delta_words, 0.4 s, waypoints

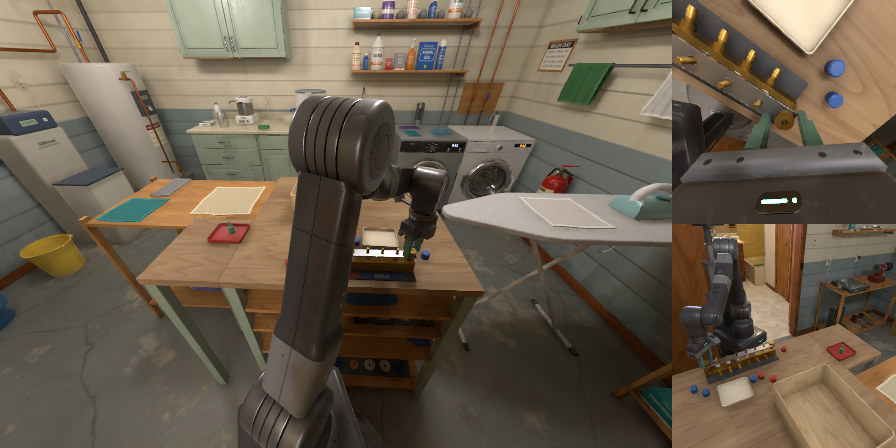R 233 470 514, 0 100 0, 80 0 60, 39. Base. Camera 1415, 0 58 81, 100 0 0

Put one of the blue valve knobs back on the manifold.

R right 3 up 25 away 2 tipaway 0 B500500500
